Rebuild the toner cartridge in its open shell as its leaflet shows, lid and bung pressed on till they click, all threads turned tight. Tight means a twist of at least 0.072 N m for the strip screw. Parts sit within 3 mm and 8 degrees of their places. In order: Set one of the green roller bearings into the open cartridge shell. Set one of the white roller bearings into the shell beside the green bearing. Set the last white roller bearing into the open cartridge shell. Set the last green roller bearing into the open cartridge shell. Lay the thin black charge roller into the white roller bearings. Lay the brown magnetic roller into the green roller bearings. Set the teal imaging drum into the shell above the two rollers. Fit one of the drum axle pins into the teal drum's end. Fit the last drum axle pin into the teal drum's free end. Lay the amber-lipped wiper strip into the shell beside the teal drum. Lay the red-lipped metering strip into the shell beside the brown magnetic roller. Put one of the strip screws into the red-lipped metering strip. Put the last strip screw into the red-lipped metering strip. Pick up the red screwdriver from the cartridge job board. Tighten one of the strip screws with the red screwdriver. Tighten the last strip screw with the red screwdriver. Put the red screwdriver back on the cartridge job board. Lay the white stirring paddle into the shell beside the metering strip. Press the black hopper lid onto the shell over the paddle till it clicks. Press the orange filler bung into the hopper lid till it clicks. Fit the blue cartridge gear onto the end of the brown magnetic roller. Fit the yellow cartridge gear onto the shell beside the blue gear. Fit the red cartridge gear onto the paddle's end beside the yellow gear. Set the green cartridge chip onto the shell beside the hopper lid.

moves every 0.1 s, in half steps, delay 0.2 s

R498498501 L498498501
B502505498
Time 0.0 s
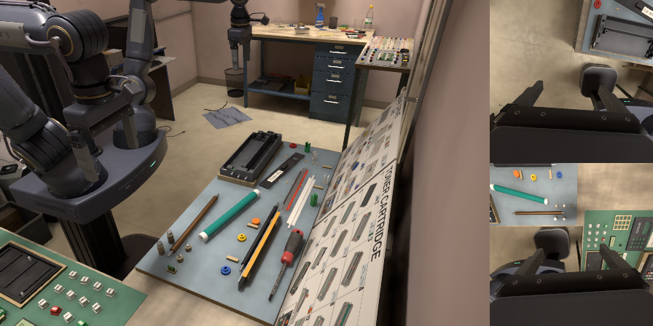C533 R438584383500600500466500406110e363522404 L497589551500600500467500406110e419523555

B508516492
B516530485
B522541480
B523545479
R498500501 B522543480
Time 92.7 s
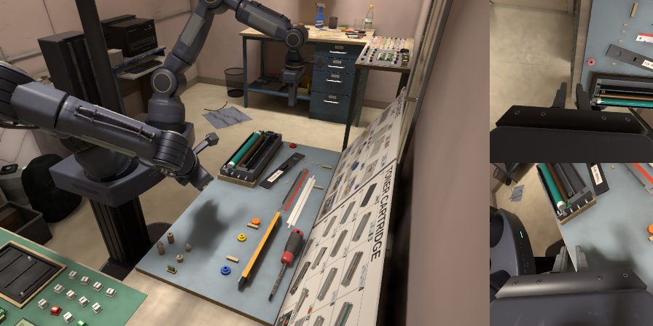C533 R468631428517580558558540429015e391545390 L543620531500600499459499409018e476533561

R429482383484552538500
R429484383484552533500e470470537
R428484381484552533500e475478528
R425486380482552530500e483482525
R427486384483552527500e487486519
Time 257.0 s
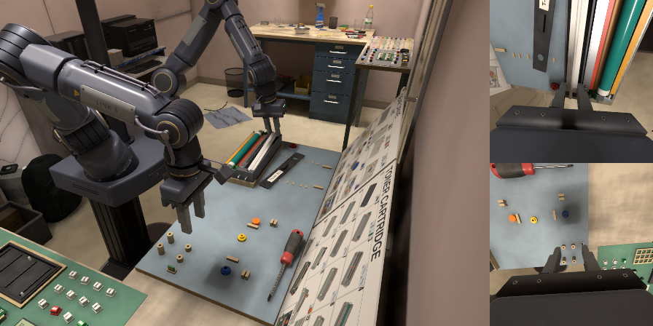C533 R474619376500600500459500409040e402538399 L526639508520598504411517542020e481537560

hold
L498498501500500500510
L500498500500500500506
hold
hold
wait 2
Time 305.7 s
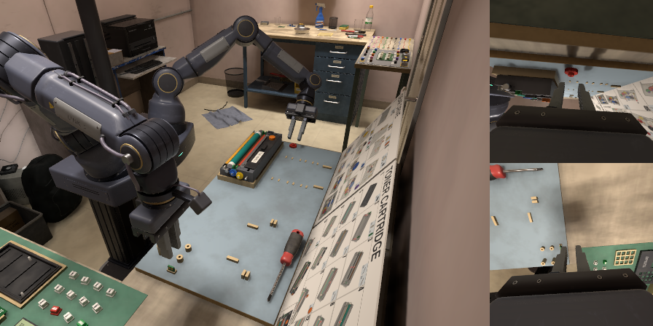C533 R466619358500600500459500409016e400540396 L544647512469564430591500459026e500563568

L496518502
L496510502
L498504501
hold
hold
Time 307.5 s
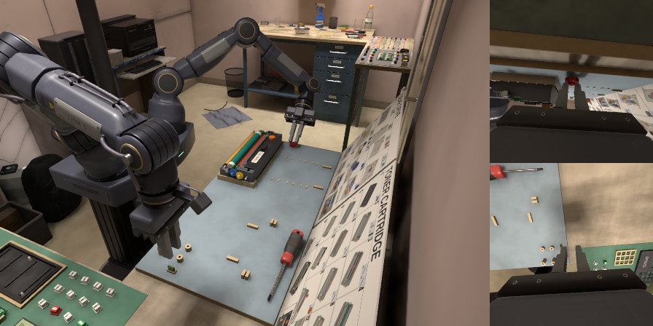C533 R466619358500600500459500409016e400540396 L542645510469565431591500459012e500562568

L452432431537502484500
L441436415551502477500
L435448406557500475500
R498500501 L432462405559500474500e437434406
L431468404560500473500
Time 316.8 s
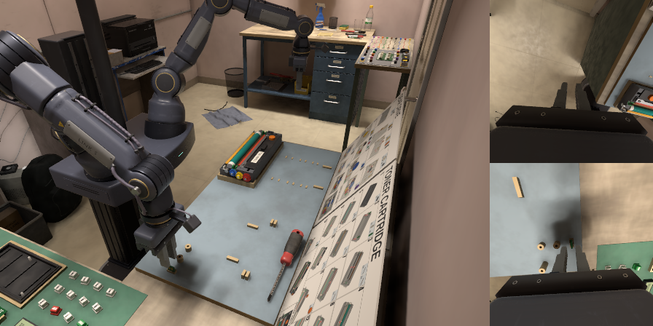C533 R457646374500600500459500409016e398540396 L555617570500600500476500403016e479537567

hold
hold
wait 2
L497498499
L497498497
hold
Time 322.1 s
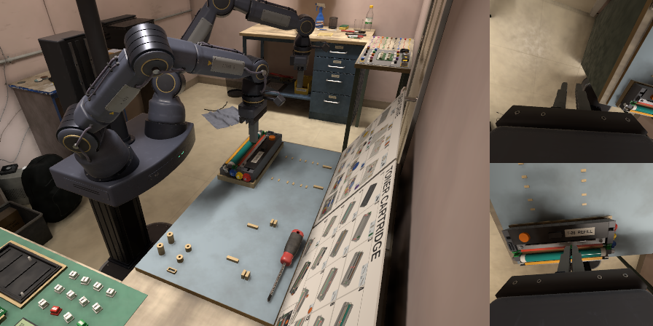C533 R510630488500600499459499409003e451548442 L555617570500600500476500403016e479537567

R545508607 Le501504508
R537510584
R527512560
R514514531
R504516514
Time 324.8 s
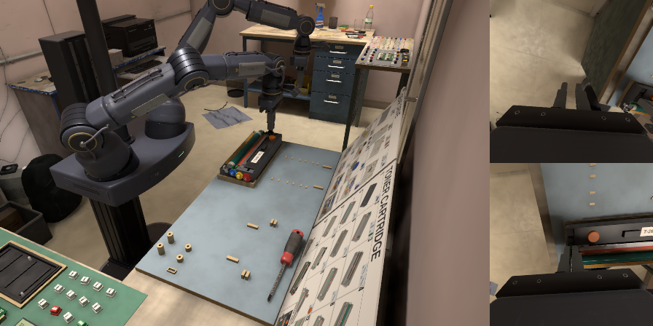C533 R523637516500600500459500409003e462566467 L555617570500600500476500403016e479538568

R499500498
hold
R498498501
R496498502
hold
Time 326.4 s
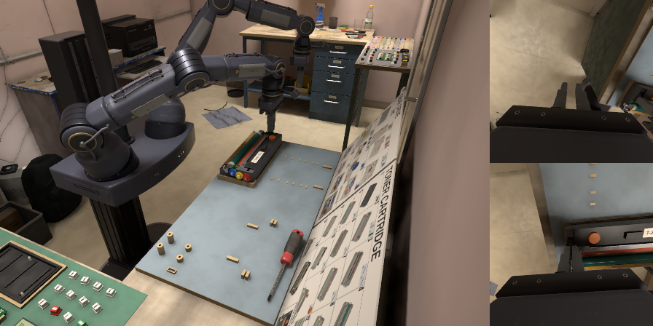C533 R523638516500600500459500409003e463566467 L555617570500600500476500403016e479538568

R497498499500500500510
hold
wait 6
R497494497
R497484497500500500540
R493466494500500500540
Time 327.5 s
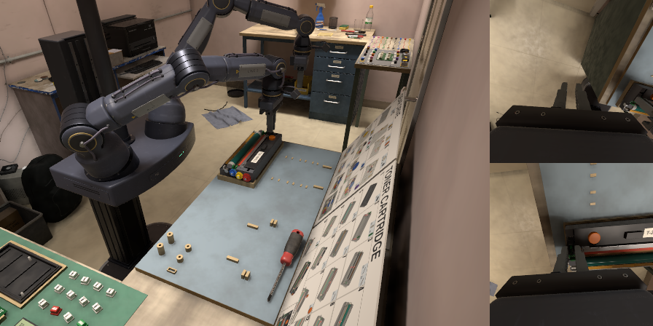C533 R523638516500600500459500409013e463566467 L555617570500600500476500403016e479538568

R488448488500500500540
R473430464500500500540
R457420438500500500540
R443430420500500500540
R438446414500500500531e452434412
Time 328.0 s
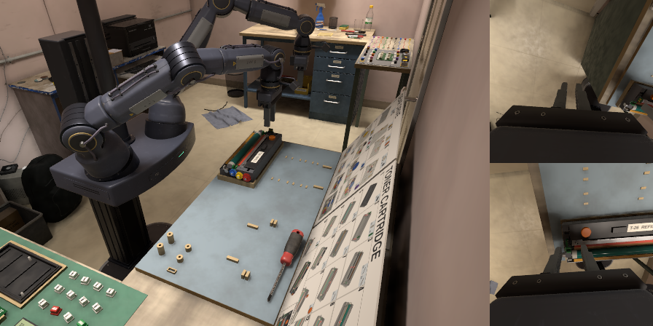C533 R519626510500600500459500409051e457555459 L555617570500600500476500403016e479538568

R445460426e456452425
R456466439e462464444
R469474459
R481484478
R490492491
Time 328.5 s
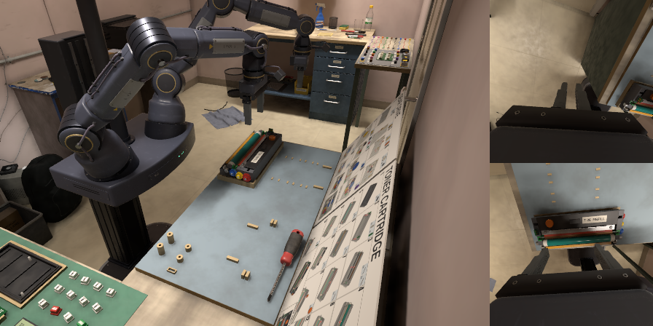C533 R506613491500600500459501409090e445542441 L555617570500600500476500403016e479538568

R496496495
hold
hold
hold
hold
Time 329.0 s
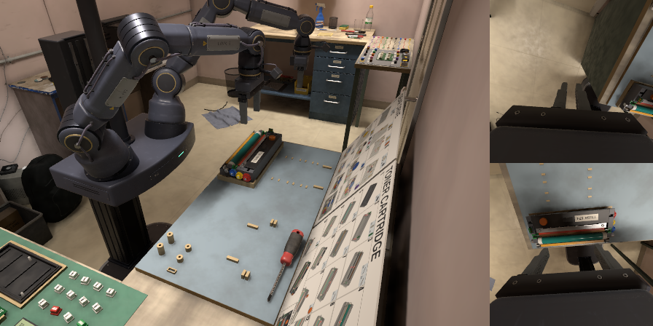C533 R505612490500600500459500409090e445541440 L555617570500600500476500403016e479538568

hold
hold
hold
hold
hold
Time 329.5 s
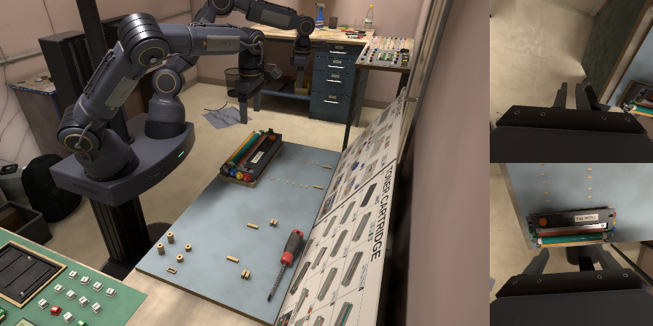C533 R505612490500600500459500409090e445541440 L555617570500600500476500403016e479538568

done
